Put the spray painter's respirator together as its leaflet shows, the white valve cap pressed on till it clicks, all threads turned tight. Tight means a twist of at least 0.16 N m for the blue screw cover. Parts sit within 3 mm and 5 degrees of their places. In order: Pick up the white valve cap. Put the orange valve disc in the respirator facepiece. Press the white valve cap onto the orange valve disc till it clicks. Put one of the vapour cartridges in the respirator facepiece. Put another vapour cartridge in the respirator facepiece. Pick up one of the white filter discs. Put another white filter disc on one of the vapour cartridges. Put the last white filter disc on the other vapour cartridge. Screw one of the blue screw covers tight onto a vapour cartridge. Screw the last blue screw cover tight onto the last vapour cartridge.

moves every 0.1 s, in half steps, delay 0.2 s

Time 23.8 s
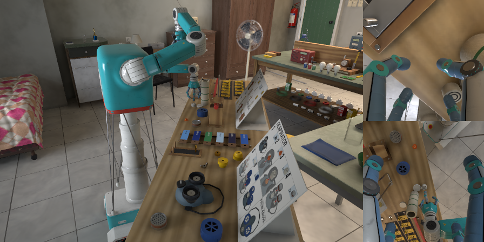C526 R498572625501600500468500595126t500427623i572500623m500572623r428500623e515549562 L520666691501600500599499490051t500532623i532500623m500468623r447500625e449612709

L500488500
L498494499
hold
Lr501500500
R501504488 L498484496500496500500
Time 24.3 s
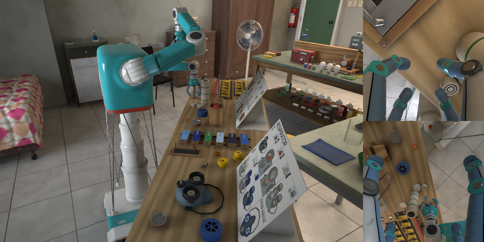C526 R498572625501600500468500595126t500427623i572500623m500572623r428500623e515549562 L519661691501600500599499490051t500532623i532500623m500468623r467500623e449610710

R507516470e516500467 L498460489500490500500
R512528449e524490436 L497452470500474500500
R516538430e527484411 L493464445499452502500
R520546421e523480400 L491486430499438502500
R522548415e518490400 L493508428500434503500e517516470
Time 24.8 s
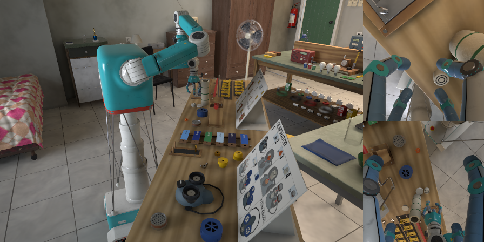C526 R500577617501600500468500595126t500427623i572500623m500572623r428500623e519548554 L519654686501600500600499505051t500532623i532500623m500468623r468500623e450609710

R522548415e517512404 L493526441499446502500
R524550416 L497540463499470502500
R524550416499500502500 L500538483499488502500
R524548416 L500516497
R521548416
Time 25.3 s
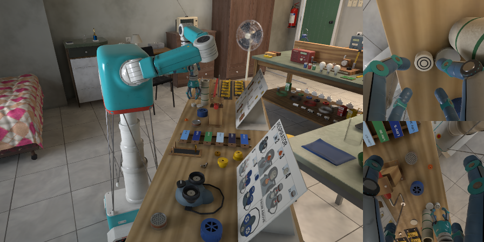C526 R507592594501600500468500595126t500427623i572500623m500572623r428500623e524549527 L518660672500600500588500548051t500532623i532500623m500468623r468500623e453614703

R521550416
R522550415 L498498499
R524548416
R522548418500500500500
R520548421
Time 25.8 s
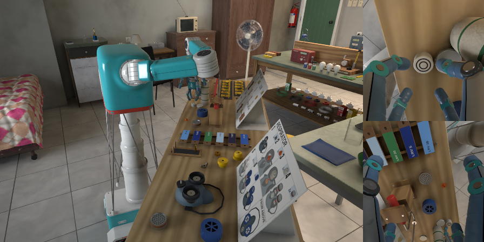C526 R513605573500600500468500595126t500427623i572500623m500572623r428500623e522559501 L518661672500600500587500549051t500532623i532500623m500468623r468500623e452615703

R516544433
R510540455
R506530477
R503512492
hold
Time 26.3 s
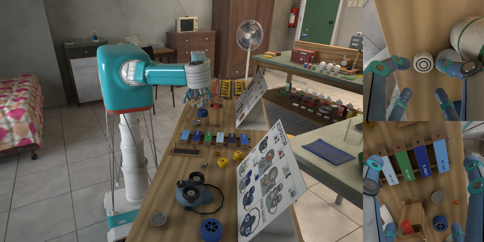C526 R518619553500600500467500595126t500427623i572500623m500572623r428500623e513564482 L518661671500600500587500549051t500532623i532500623m500468623r468500623e453615703

hold
hold
hold
R497496500
hold
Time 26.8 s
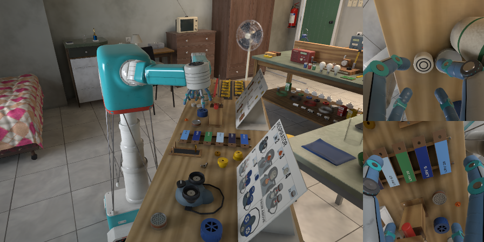C526 R518620553500600500467500595126t500427623i572500623m500572623r428500623e512565481 L518661672500600500587500549051t500532623i532500623m500468623r468500623e453615703

hold
R498496499
hold
hold
L500518500
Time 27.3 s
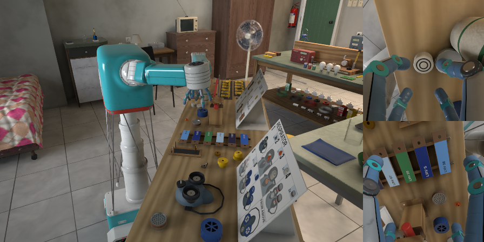C526 R518620553500600500467500595126t500427623i572500623m500572623r428500623e512565481 L518661672500600500587500549051t500532623i532500623m500468623r468500623e452615703

L499536502
L498538499
L500530500
L500524500503500500500
L497520500
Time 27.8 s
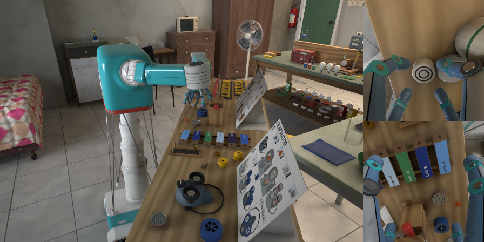C526 R518620553500600500467500595126t500427623i572500623m500572623r428500623e512565481 L518669672500600500587501549051t500532623i532500623m500468623r468500623e452618702

L498512499
hold
hold
Lt500496500i496500500m500505500r504500500
Lt500488500i488500500m500512500r512500500
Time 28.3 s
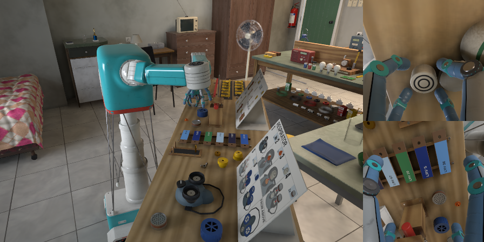C526 R518620553500600500467500595126t500427623i572500623m500572623r428500623e512565481 L518673672500600501587500549051t500532623i532500623m500468623r468500623e451619701

Lt500488500i488500500m500512500r512500500
Lt500491500
Lt500494497i490500496m500510496r509500496
Lt500487493i480500490m500521489r519500490
Lt500480488i471500482m500531481r529500482
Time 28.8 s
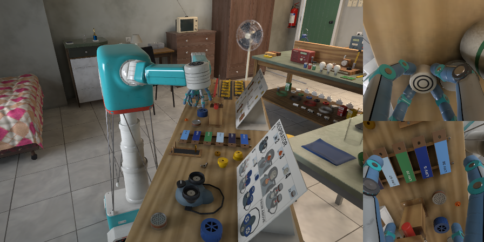C526 R518620553500600500467500595126t500427623i572500623m500572623r428500623e512565481 L518672672500600501587500549031t500522624i522500624m500477624r478500624e451619701

Lt500479489i471500482m500530481
Lt500480489
hold
hold
R492508519t500508500i492500500m500492500r508500500
R488518538t500512500i488500500m500488500r512500500
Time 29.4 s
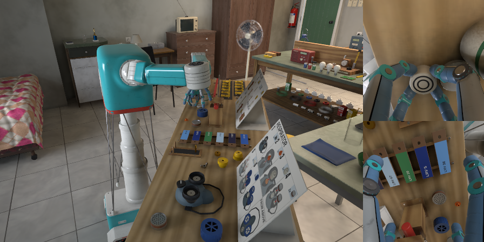C526 R518620553500600500467500595126t500427623i572500623m500572623r428500623e512565481 L518673672500600501587500549027t500520622i521500622m500479623r479500622e451619701

R488522548t500511500i489500500m500489500r511500500
R487522549t500508499i490500499m500490499r510500499
R484522550t500506500i490500500m500490500r510500500
R484522550t500505500i489500500m500489500r511500500
R487522549t500506500i488500500m500488500r512500500
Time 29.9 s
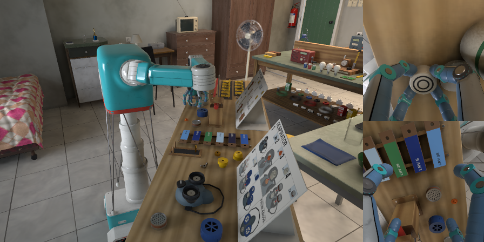C526 R515625564500600500467500595102t500442623i557500623m500557623r443500623e519570490 L518673672500600501587500549027t500520622i521500622m500479623r479500622e451619701

R487524549t500507500i489500500m500489500r511500500
R485524548t500508500i489500500m500489500r511500500
R484522550t500508500i488500500m500488500r512500500
R485522551t500508500i488500500m500488500r512500500
R487522549502500501500t500509500i487500500m500487500r513500500
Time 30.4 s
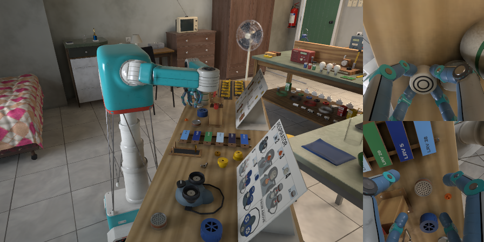C526 R512633578500600499467501595076t500452623i541500623m500541623r459500623e525577506 L518673672500600501587500549027t500520622i521500622m500479623r479500622e451619701

R485524548t500512500i487500500m500487500r513500500
R485524548t500512500i492500500m500492500r508500500
R485522551t500512500i494500500m500494500r506500500
R485522551t500513500i496500500m500496500r504500500
R487522549t500505498i489500496m500489496r511500496
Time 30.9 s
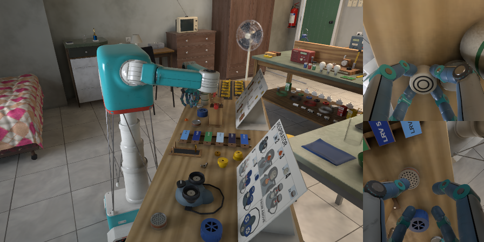C526 R508640592500600500467500595043t500468623i524500624m500524624r476500624e527583521 L518673672500600501587500549027t500520622i521500622m500479623r479500622e451619701

R485522548t500503499i498500499m500498499r502500499
R485524548t500505499i494500498m500494498r506500498
R485526548t500512496i487500494m500487494r513500494
R487532542t500499501i501500501m500501501r499500501
R488540533t500497502i507500503m500507503r493500503
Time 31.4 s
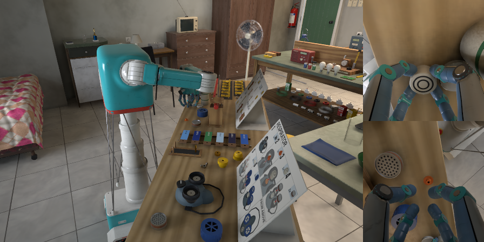C526 R505647606500600500467500595024t500480622i516500621m500516622r484500621e526588535 L518673672500600501587500549027t500520622i521500622m500479623r479500622e451619701

R492544521
R497542510
R499524502
R497506500i501500500m500501500
hold
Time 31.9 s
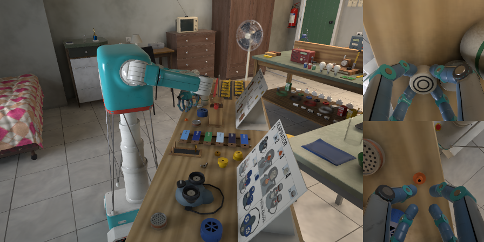C526 R503659613500600500467500595028t500479623i520500623m500520623r480500623e522595544 L518673672500600501587500549027t500520622i521500622m500479623r479500622e451619701

hold
R502514494
R506530492
R506538492
R504536495
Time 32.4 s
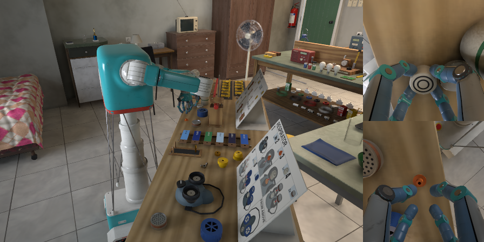C526 R503662612500600500467500595029t500479623i521500623m500521623r479500623e522597543 L518673672500600501587500549027t500520622i521500622m500479623r479500622e451619701

R502530497
R500524497
R500520497
R498518499
R498510499
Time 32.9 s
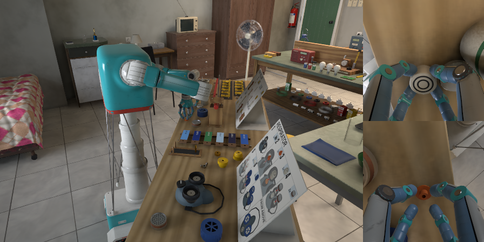C526 R504671611500600500467500594029t500479623i521500623m500521623r479500623e521602542 L518673672500600501587500549027t500520622i521500622m500479623r479500622e451619701

hold
hold
Rt500505500i496500500m500496500r505500500
Rt500506500i495500500m500495500
Rt500506500i495500500m500495500r506500500
Rt500506500i494500500m500494500r506500500
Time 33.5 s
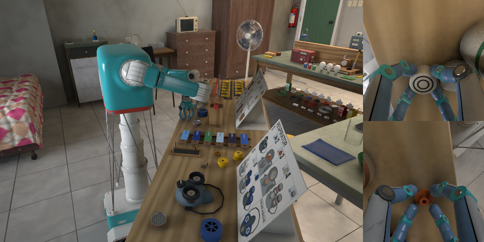C526 R505673611500600500467500594027t500480623i520500623m500520623r480500624e520603542 L518673672500600501587500549027t500520622i521500622m500479623r479500622e451619701

Rt500506500i494500500m500494500r506500500
Rt500506500i494500500m500494500r506500500
Rt500506499i494500499m500494499r506500499
Rt500501499i499500499m500499499
Rt500506497i492500496m500492496r508500496
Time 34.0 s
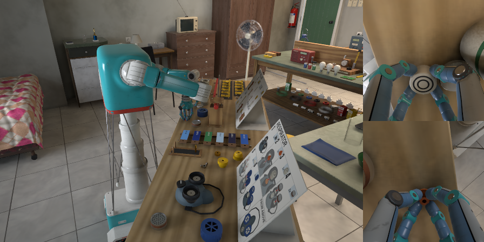C526 R505673611500600500467500594012t500489624i513500624m500513624r488500624e520603542 L518673672500600501587500549027t500520622i521500622m500479623r479500622e451619701

Rt500510494i486500492m500485492r513500492
Rt500513493i481500489m500481489r517500489
hold
Ri483500490
Rm500483490
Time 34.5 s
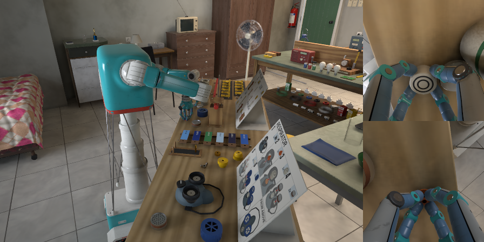C526 R505673611500600500467500594007t500491623i511500623m500511623r491500623e520603542 L518673672500600501587500549027t500520622i521500622m500479623r479500622e451619701

hold
R497494500 L498494499
R498474499 L498474499
R500452500e512470501 L499450502
R500430500 L499428502
R498414499 L497412500
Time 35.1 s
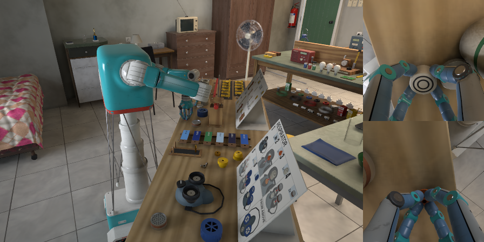C526 R504671611500600500467500594007t500491623i511500623m500511623r491500623e520602542 L518671672500600501587500549027t500520622i521500622m500479623r479500622e452618701

R498406499 L497404500e517446524
R498402499 L497402500e520420534
R498402499 L496402499e520408534
R498404499 L490408497499500502500e513412529
R498406499 L465430494e491436533
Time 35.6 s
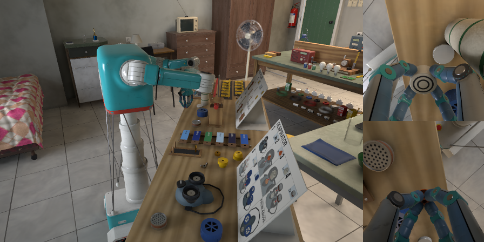C526 R505648611500600500467500595007t500491623i511500623m500511623r491500623e524589541 L518647672500600501587499549027t500520622i521500622m500479622r479500622e455605707

R498410499 L439456493e476456537
R497424500498500499500 L439482493t500480488r527501484e472478532
R498442499 L455500494497500500500
R500468500 L476504495
hold
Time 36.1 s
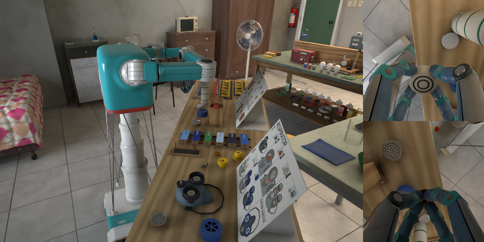C526 R504624611500600500467500595007t500491623i511500623m500511623r491500623e526575542 L508632671500600501587499549027t500520622i521500622m500479622r479500622e453589716

R498498499
hold
hold
hold
B500500502
B500500508
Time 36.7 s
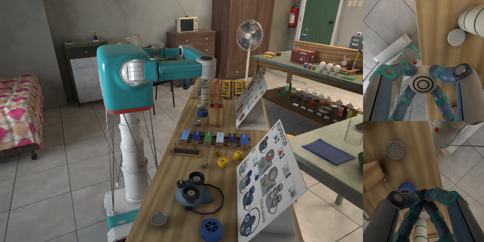C526 R504620611500600500468500595007t500491623i511500623m500511623r491500623e526573542 L505633670500600499587500549027t500520622i521500622m500479623r479500622e451590718

B500500518
B500500528
R496496502 L494496501 B500501536
L496498502 B500503542
B500504549
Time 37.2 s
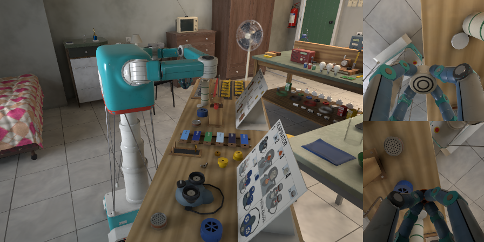C526 R504620614500600500463500593007t500491623i511500623m500511623r491500623e528573547 L501633673500600499585500553027t500520622i521500622m500479623r479500622e445590719

B500506556
B500508561
Rm501483490r515500491 B500510565
Rm501483490 L498498501 B500512570
R498498501m501483490 B500515573
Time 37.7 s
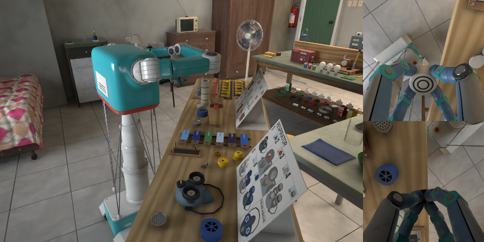C526 R498620629500600500446500584007t500491623i511500623m500511623r491500623e535573568 L484633687500600499573500569027t500520622i521500622m500479623r479500622e420590720

Rm501483490 B501517576
Rm501483490 B502520575
Rm501483490 B502523575
Rm501483490 B503526575
Rm502483490 B504528575
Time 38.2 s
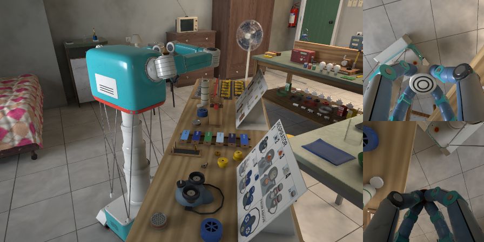C526 R485620648500600500424500565007t500491623i511500623m500511623r491500623e538573600 L455633700500600499550500587027t500520622i521500622m500479623r479500622e384590713

Rm502483490 B505531567
Rm502483490 L500498500 B505534556
Rm502483490 B505536549
Rm502483490 B504539544
Rm502483490 B503541535
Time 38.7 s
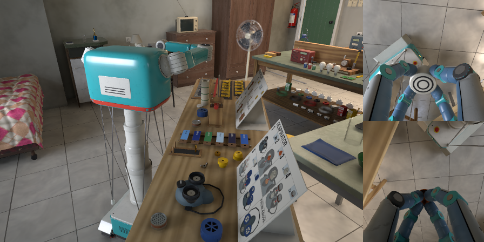C526 R466620665500600500408500539007t500491623i511500623m500511623r491500623e532573636 L422633705501600499521500598027t500520622i521500622m500479623r479500622e350590696

Rm502483490 B503543530
Rm502483490 B502545527
Rm502483490 B502547515
Rm502483490 L504496498 B501548511
Rm502483490 B500549503
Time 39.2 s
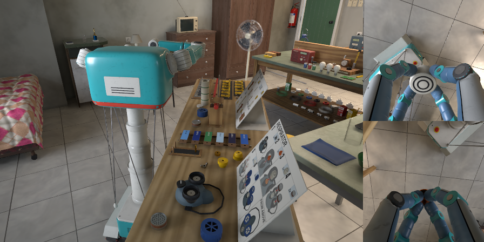C526 R453620673500600500402500521007t500491623i511500623m500511623r491500623e523573657 L402633704501600500503500600027t500520622i521500622m500479623r479500622e334590682

Rm502483490
Rm502483490 B495549499
Rm502483490 B487549500
Rm502483490 B477546521
Rm502483490 L494496494502500500500 B469545525
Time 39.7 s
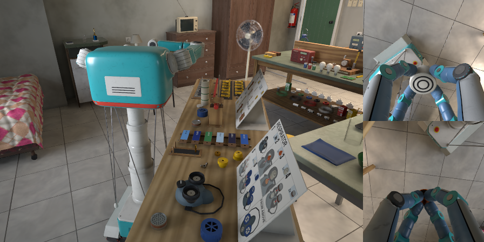C526 R452620674500600500402500519007t500491623i511500623m500511623r491500623e523573656 L401633705501600500501500600027t500520622i521500622m500479623r479500622e335590683

Rm502483490 B462544525
Rm502483490 B455543525
Rt501512493m502483490 B449542525
Rt501512493m502483490 B443541525
Rt501512493m502483490 B437539525
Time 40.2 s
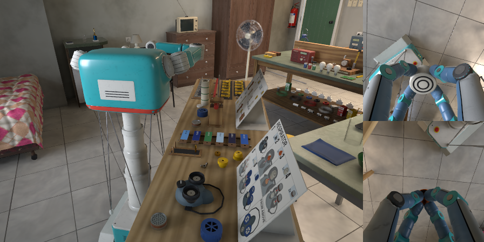C526 R451620656500600500403500522007t500491623i511500623m500511623r491500623e520573638 L400633687500600500504500600027t500520622i521500622m500479623r479500622e331590666

Rt501512493m502483490 B433538525
Rt501512493m502483490 Lt500481489m500530480r527501484 B431537525
Rt501512493m502483490 B430535525
Rt501512493m502483490 B429534525
Rt501512493m502483490 B430533525
